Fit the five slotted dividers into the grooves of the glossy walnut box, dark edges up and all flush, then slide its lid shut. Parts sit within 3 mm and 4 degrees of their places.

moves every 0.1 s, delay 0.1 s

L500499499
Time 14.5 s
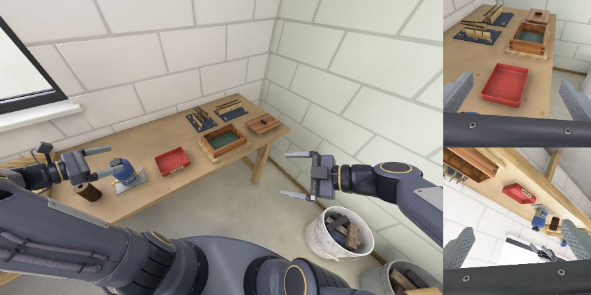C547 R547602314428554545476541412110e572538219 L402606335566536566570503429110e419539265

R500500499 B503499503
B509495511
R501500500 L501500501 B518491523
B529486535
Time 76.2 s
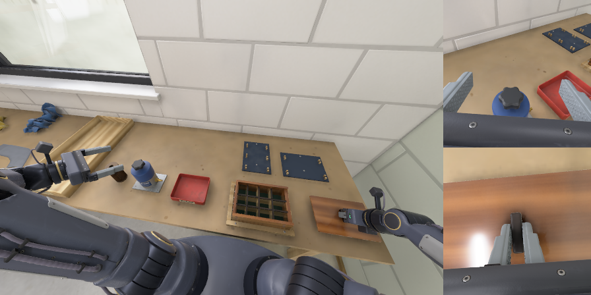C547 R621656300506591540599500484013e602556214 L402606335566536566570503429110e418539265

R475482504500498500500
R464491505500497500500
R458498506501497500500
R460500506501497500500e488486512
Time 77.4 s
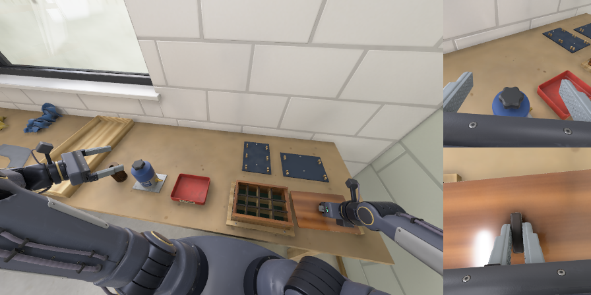C547 R599650304504591541599500490013e593547219 L402606335566536566570503429110e418539266

R492500502
R491500502
R494500501
R497500500
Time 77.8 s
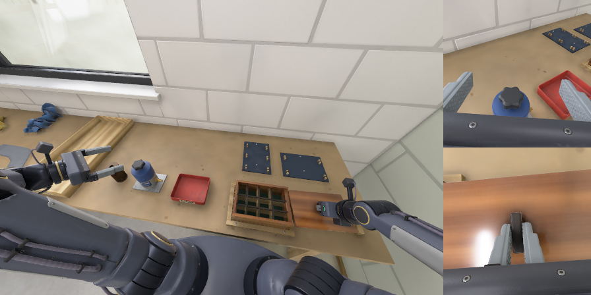C547 R597650304505591541599500489013e592546221 L402606335566536566570503429110e418539265

R499501500
R500501502
R500500504500501500500
R499500502500503500500
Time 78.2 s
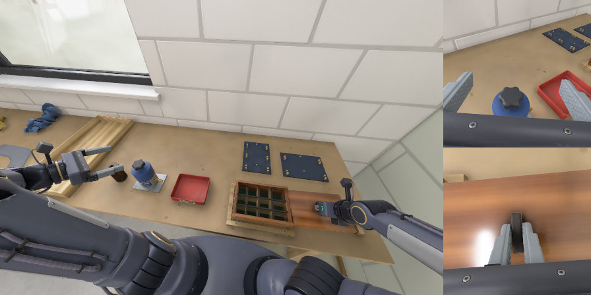C547 R596651305504591541599500489013e591545223 L402606335566536566570503429110e418539266

R496500498500504500500
R494499496500503500500
R495499497500503500500
hold
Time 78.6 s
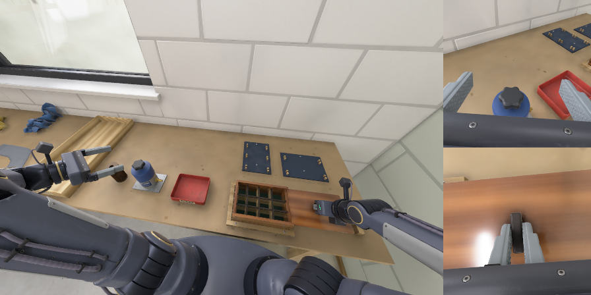C547 R594651305506591541599500485013e589543224 L402606335566536566570503429110e418539266

R498500499
hold
hold
R498499500
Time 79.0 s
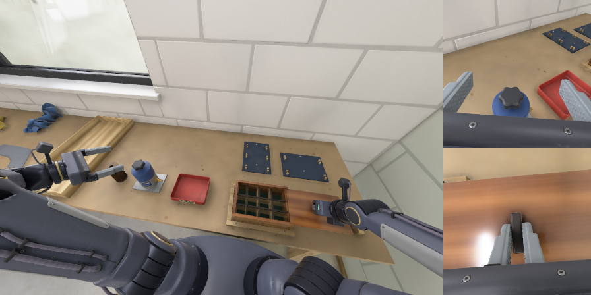C547 R593651305506591540599500484013e588543225 L402606335566536566570503429110e418539266

R494498500
R485498502
R475498504
R465499505
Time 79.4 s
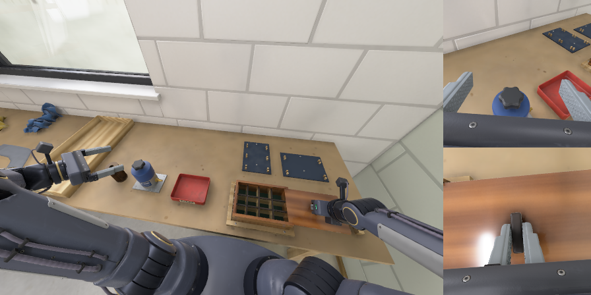C547 R591650305507591540599500483013e587542226 L402606335566536566570503429110e418539266

R459499506
R456499506
R454499507
R454499507
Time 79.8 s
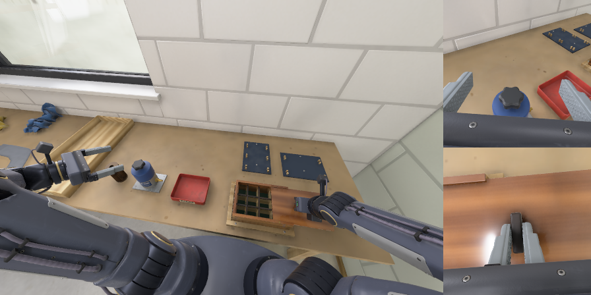C547 R575650308507591540599499484013e583539233 L402606335565536566570503429110e418539265

R454498507
R455498506
R456498506
R462499505
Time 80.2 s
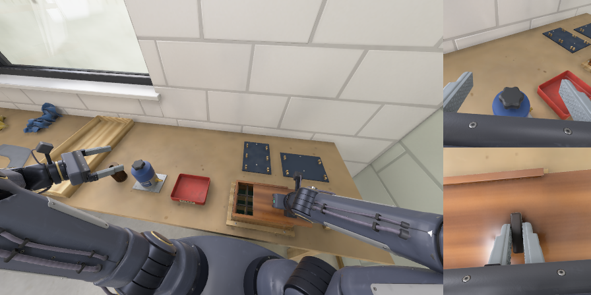C547 R556650311507591540599500484013e576535244 L402606335565536566570503429110e419539265

R468499504
R479498503
R488498502
R493498500
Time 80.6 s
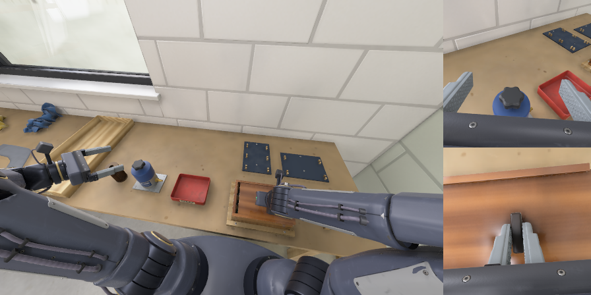C547 R543650313507591540599500483013e568534252 L402606335565536566570503429110e419539265

R494498500
hold
hold
hold
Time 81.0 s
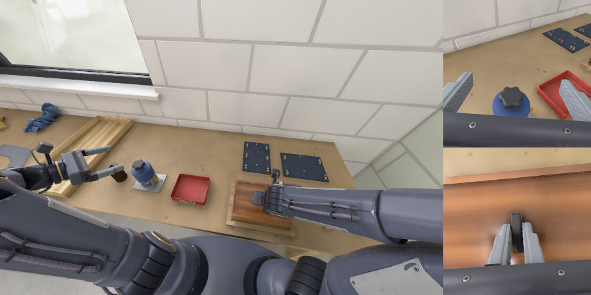C547 R541650313507591540599500484013e566534254 L402606335566536566570503429110e419539265

R500499499500500500527
hold
hold
hold
R501500499
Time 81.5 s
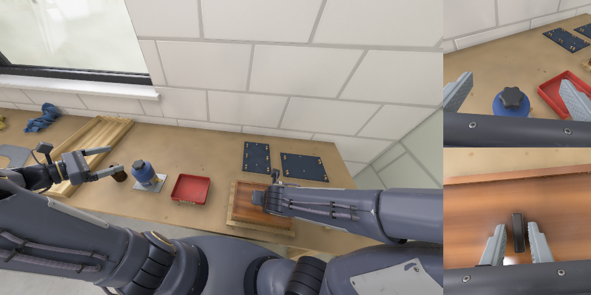C547 R541650313507591540599500484034e566534254 L402607335566536566570503429110e419539265

hold
R501497499
R501491499
R502479500
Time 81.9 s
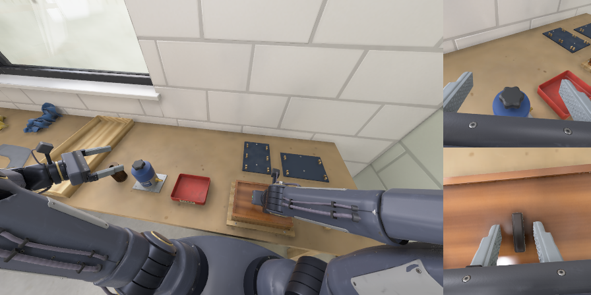C547 R541649313507591540599500484040e566534254 L402607335566536566570503429110e419539265

R504464499
R513455497
R527451494
R532457494e544523456
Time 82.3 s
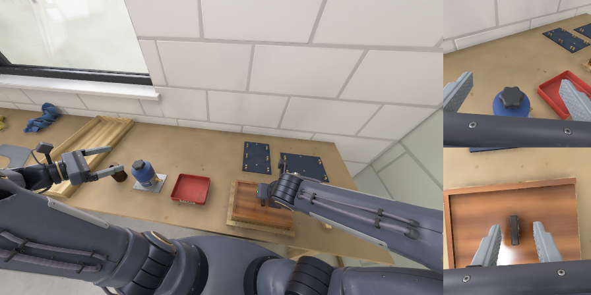C547 R544634313507591540599500484040e579536241 L402607335566536566570503429110e419539265

R526468495
R515482497
R507492499
hold
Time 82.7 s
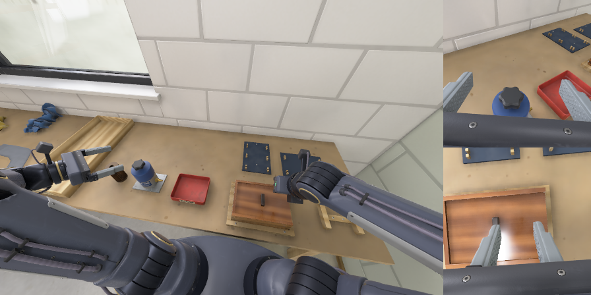C547 R553623311506591540599500484040e592544228 L402606335566536566570503429110e418539266

hold
hold
hold
hold
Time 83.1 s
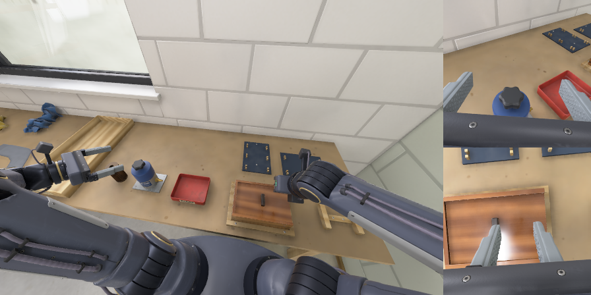C547 R553623311507591540599500484040e592544227 L402606335566536566570503429110e419539266

hold
R501500499
hold
hold
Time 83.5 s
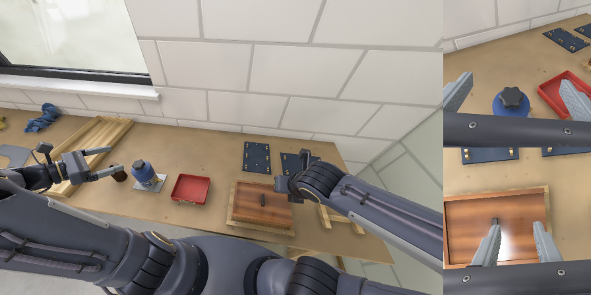C547 R553623311507591540599500484040e592544227 L402606335566536566570503429110e419539266

hold
hold
hold
hold
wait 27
done
